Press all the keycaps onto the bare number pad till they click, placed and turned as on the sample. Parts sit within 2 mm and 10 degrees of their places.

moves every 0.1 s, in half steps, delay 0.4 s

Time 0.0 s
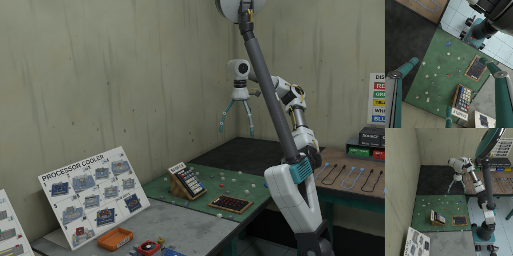C514 R553606663500600500439500421175t500404700i583548700m417548700e623575696

R501498496
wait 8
R499498494500498500500
R497498476500490500500t500506500i495497500m505497500
R491498453500480500500t500512500i490494500m510494500
R486498428500468500500t500512500i490494500m510494500
R483496414500462500500t500511500i491495500m509495500
R485498419500464500500t500511500i490495500m510495500
R487498433500470500500t500511500i490495500m510495500
R491498460t500511500i491495500m509495500
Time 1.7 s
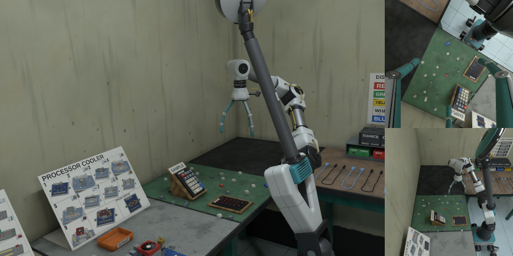C514 R552606660500600500443500418166t500410700i578545700m422545700e622575696

R496498481t500511500i491494500m509494500
Rt500511500i491494500m509494500
Rt500511500i490494500m510494500
Rt500511500i490495500m510494500
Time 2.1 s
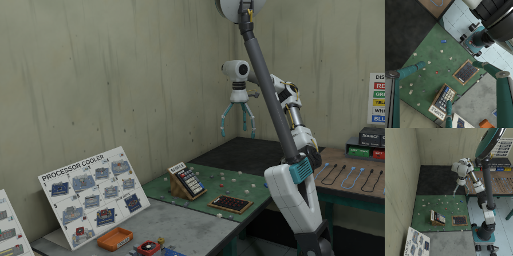C514 R549606646500600500462500408136t500426700i565538700m435538700e614571693

Rt500511500i490494500m510494500
Rt500511500i490494500m510494500
R501496496t500512496i490494500m510494499
Rt500512486i490494490m510494490
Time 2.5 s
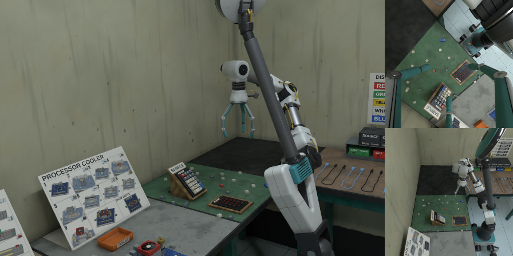C514 R549606644500600500465500406109t500440700i553531700m447531700e613570693

R502496494t500512476i490494480m511494480
R501496496t500512473i490494470m510494470
Rt500510482i491495478m509495478
Rt500502499i498499499m502499499
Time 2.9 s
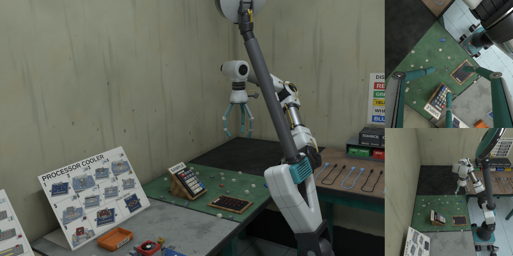C514 R549606644500600500465500406080t500455699i541523700m459523700e613570693

Rt500507495i491495498m509495498
R501496496t500501498i498499497m501499497
R502490494t500506493i496498502m504498502
R503482495502498501500t500500501i501501498m499501498e503494502
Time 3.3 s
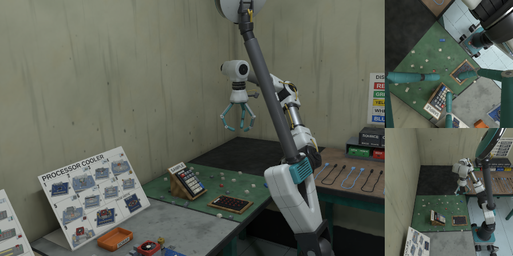C514 R549606644500600500465500407045t500472669i526515670m475514670e613570692

R503474495t500498501i502501497m499501497e503488502
R504466493e504480501
R503460492m498501499e504474498
R501454496e505468496
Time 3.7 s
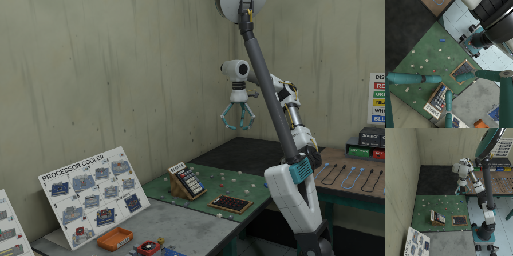C514 R549605644500600500465500407036t500476666i521512670m479512670e613570692

R501446496502502501500e506462494
R503438495e508456491
R503436495e508454488
R499440497e507456490
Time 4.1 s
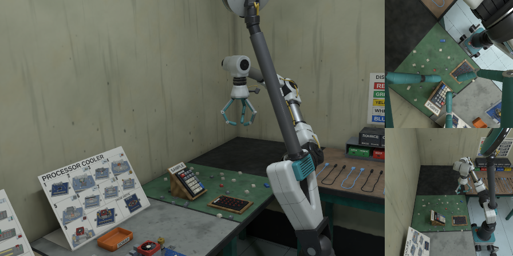C514 R549600643500600500465500406039t500474667i523513667m478513667e613566691

R499442497e508456491
R499446497e510456492
R501444496e511454491
R499448497e510456492
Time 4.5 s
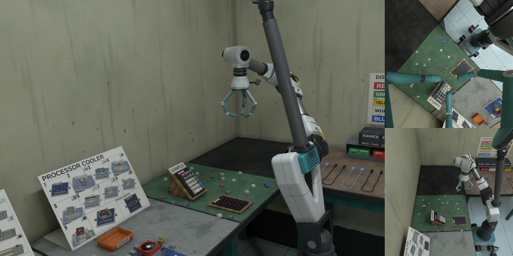C514 R550590643499600501465500406040t500474667i523513667m477513668e614557689

R499448497e510456492
R499448497e510456492
R499448497e510456492
R499446497e509456494
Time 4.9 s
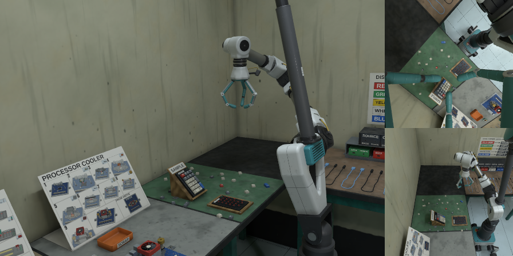C514 R550580643499600501465500406040t500474667i523513667m477513668e615548686

R499446497e509456494
R501446496e509456494
R499450497e508456496
R499450497e508456496
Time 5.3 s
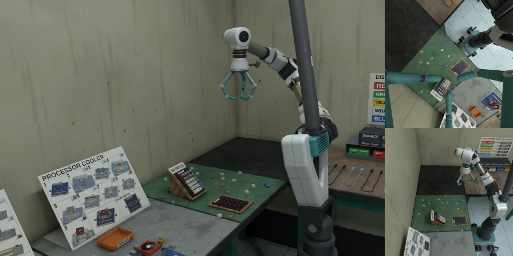C514 R550571643499600501465500406040t500474667i523513667m477513668e616540684

R497448498e506456494
R498450496e505458496
R498450496e505458496
R499452497e507460500
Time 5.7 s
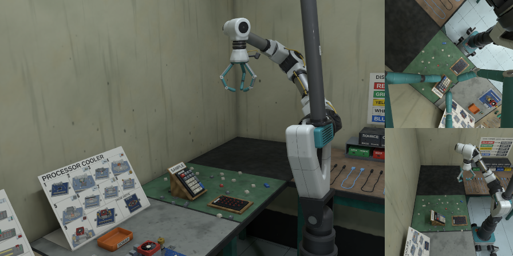C514 R550561643499600501465500406040t500474667i523513667m477513668e617531682

R499448497e507456497
R499450497500500500500e506458499
R499450497e506458499
R499452497e504458501
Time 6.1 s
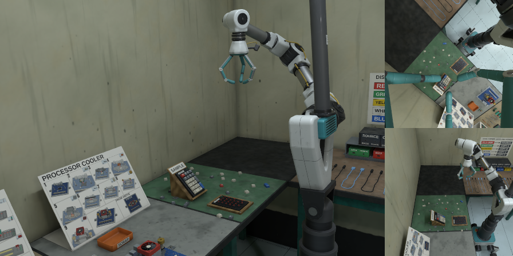C514 R549553643499600501465500406040t500474667i523513667m477513668e618522681

R499450497e504456501
R499446497e506454499
R499448497e506454499
R499450497e506454499
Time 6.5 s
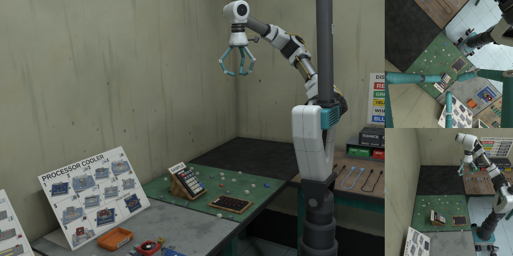C514 R549544643499600501465500406040t500474667i523513667m477513668e618514680

R499450497e504456501
R498450496e504456501
R498450496498498499500e504456501
R501452496e504456501
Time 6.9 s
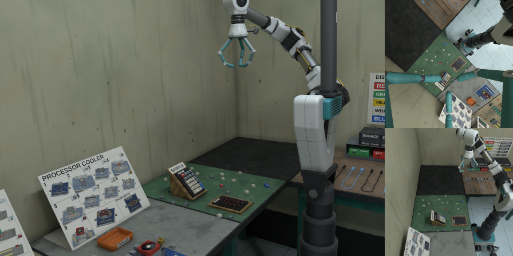C514 R549535644499600501465500407040t500474667i523513667m477513668e618506679

R501454496500500500500e505458503
R501454496e505458503
R499450497e503456502
R499450497e503456502
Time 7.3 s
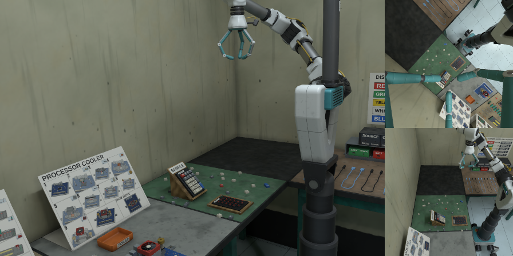C514 R549527644499600500465500406040t500474667i523513667m477513668e618497678

R499450497e503456502
R501452496e503456502
R501456496e504458505
R501462496e504460508
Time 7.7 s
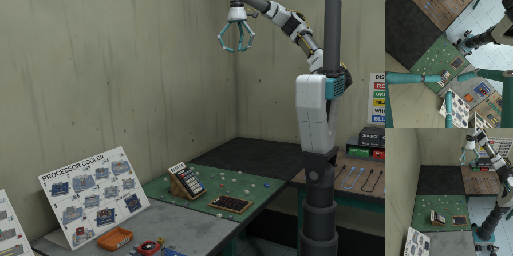C514 R549519644499600500465500406040t500474667i523513667m477513668e619489678

R501468496e506466509
R501476496e506476506
R501484496e505488503
hold
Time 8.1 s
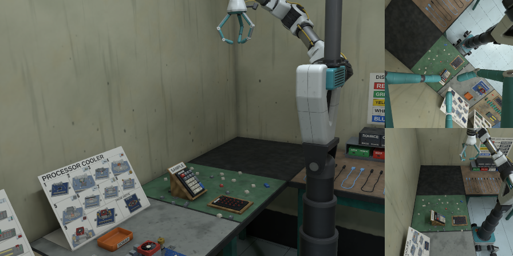C514 R549510644500600500465500406040t500474667i523513667m477513668e619480678

hold
hold
hold
B502503508
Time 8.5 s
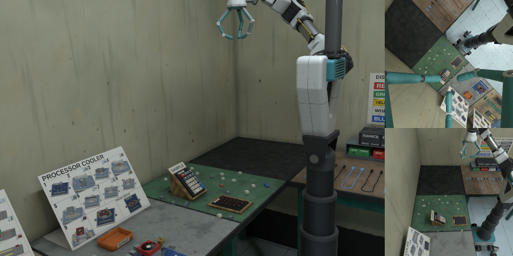C514 R549506644500600500465500406040t500474667i523513667m477513668e619475679

B506510524
B510517542
B513522554
B514524557
R496496486501500498500 B513522552
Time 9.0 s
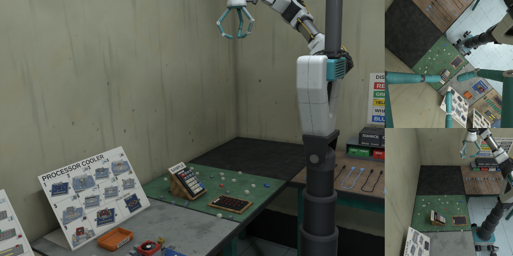C514 R548506643499600500466500406040t500474667i523513667m477513668e617475679

B510516540
B505508522
hold
hold
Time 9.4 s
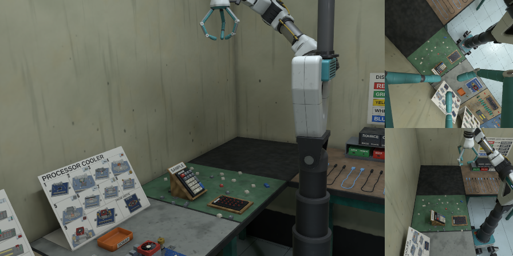C514 R527506630500600500479500402040t500474667i523513667m478513668e590474673

hold
hold
hold
hold
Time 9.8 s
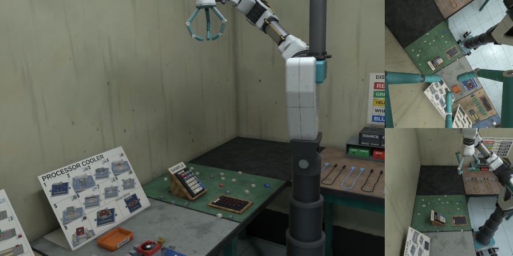C514 R516506619500600501487501401040t500474667i523513667m477513668e578475671

hold
hold
hold
hold
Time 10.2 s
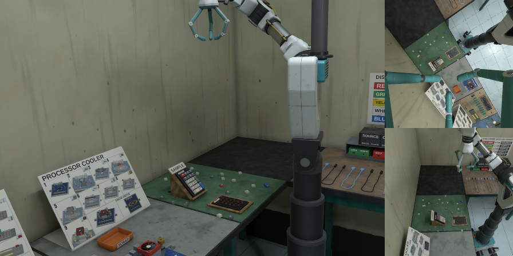C514 R518506623500600500487499401040t500474667i523513667m477513668e579475671

hold
R502500496
R500502492499498499500
R499508487496494498500
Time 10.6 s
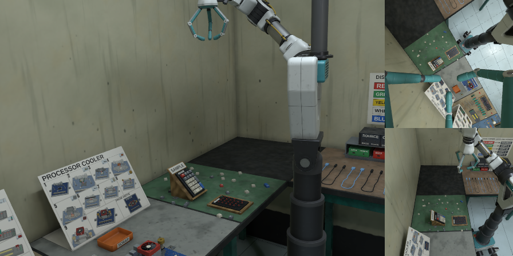C514 R518506621500600500487500401040t500474667i523513667m477513668e578475670

R498516483492488497500
R498526480487482495500e495522515
R498534474482478492500e492528518
R497538467476476492500e491534519
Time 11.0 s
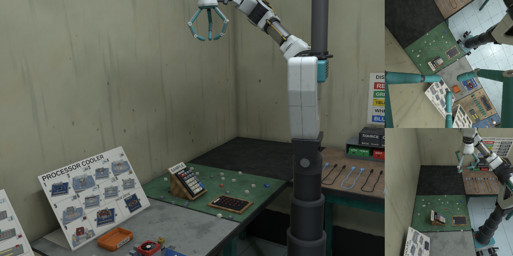C514 R518506621500600500487500401040t500474667i523513667m477513668e578475671

R497544462473472492500e488542522
R499550455468468492500e486548524
R502552449465464492500e488554528
R503554445458462493500e485560528
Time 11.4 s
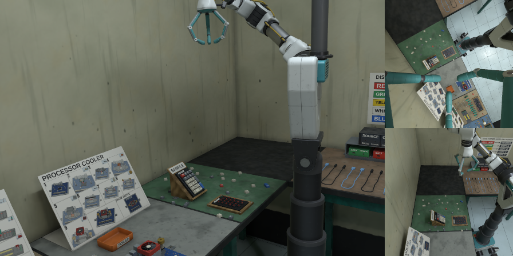C514 R517510618503600493496493400040t500474667i523513667m477513668e576478672

R506554439452462493500e485568531
R508552435447464492500e488574531
R510548431441464495500e488582531
R511544430436466496500e492584529
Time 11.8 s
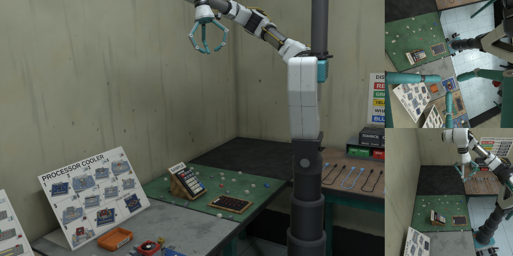C514 R517519609511596476514475404040t500474667i523513667m477513668e574485676

R511538430431470499500e496592531
R510532431428476499500e500598530
R507526434424484500500e503604527
R501520436422492501500e509608524
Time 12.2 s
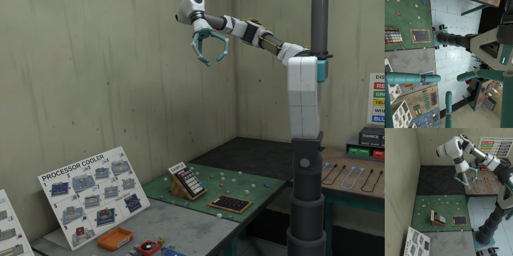C514 R520529595525582449535443426040t500474667i523513667m477513668e570501681

R494516443419500501500e520606525
R485514451421508503500e523608522
R473518462422518501500e530610518
R463524472426528500500e539612516
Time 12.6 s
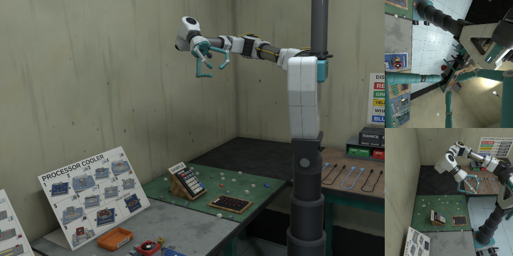C514 R522532583535557426543420458040t500474667i523513667m478513668e569513685

R454536480432538498500e546612512
R448552488439546494500e553610508
R444570495448552488500e562606505
R436594502458560482500e568598502
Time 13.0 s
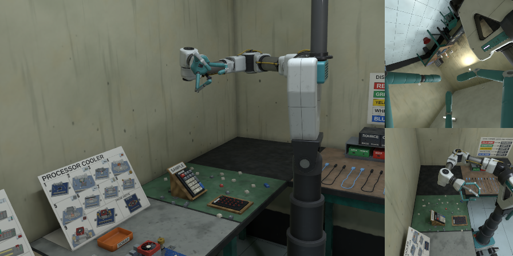C514 R519532574532516407544410499040t500474667i523513667m478513668e572532688

R425614504473566468500e569582501
R415622505490564454500e556544505
R415620503505554441500e534502510
R428622499519542433500e516468515
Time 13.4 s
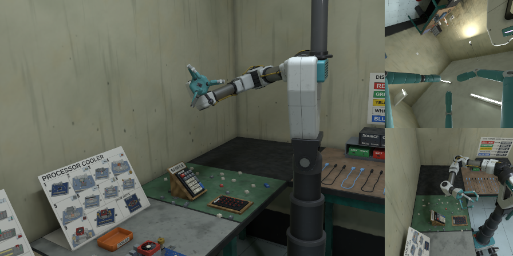C514 R508538571507478403544413523040t500474667i523513667m478513668e580551689

R451632494528530427500e506454516
R481642488539520431500e501454513
R509642481549510441500e494462508
R525630474557500455500e486474502
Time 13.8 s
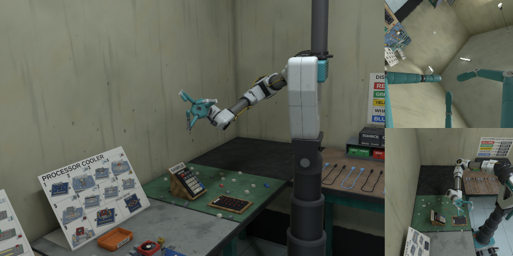C514 R488561573461474412526405517040t500474667i523513667m478513668e588559690

R529612473562492470500e475484496
R529596478564486481500e469490493
R532582487564482487500e466494490
R535574497563478488500e466494490
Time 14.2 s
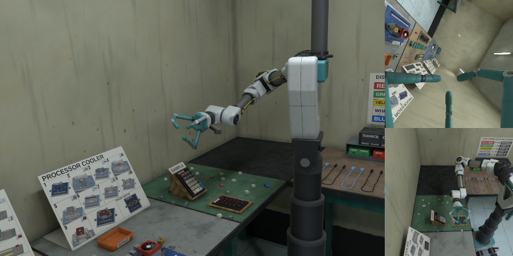C514 R484586572448507415491400497040t500474667i523513667m478513668e588555691

R541566506560476488500e468498489
R542558516557476491500e472502488
R543550523554476491500e472500488
R544542530554476491500e472500488
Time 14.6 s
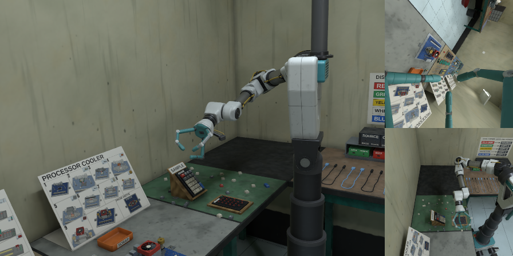C514 R489607570457545422479411460040t500474667i523513667m478513668e583554690

R543532534551474491500e474500489
R543524537548474490500e475502488
R540518540546476490500e479504489
R538512541543476490500e479504489
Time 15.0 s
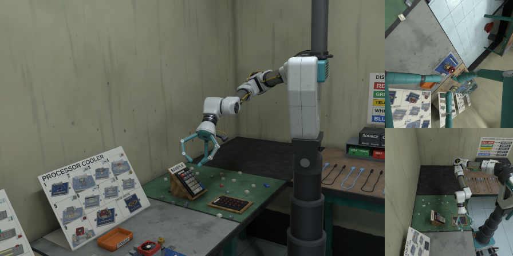C514 R498620573470572437483431429040t500474667i523513667m478513668e578555687

R534506542539478491500e482504489
R532500541536478491500e483502491
R530496541534480493500e486504491
R527494538531482493500e486504491
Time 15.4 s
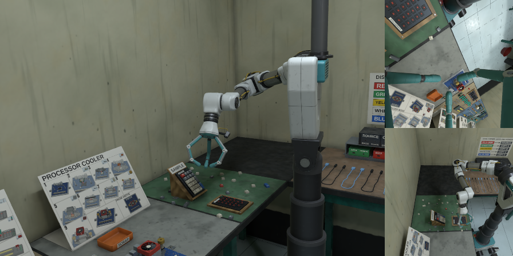C514 R506627582483589458492456411040t500474667i523513667m478513668e573556685

R523492536529484493500e488502492
R519490532524486494500e490504493
R516488529521486494500e492502494
R515490522517488495500e495504494
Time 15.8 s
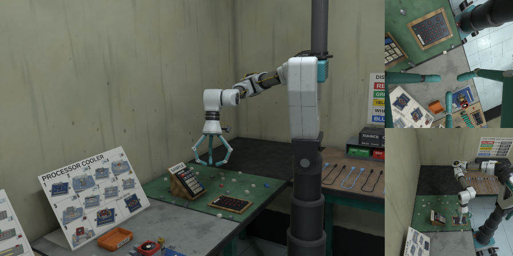C514 R512628591492597477503477403040t500474667i523513667m478513668e569557683

R514490517514490495500e494498497
R509492513511494498500e497500497
R505492509509496497500
hold
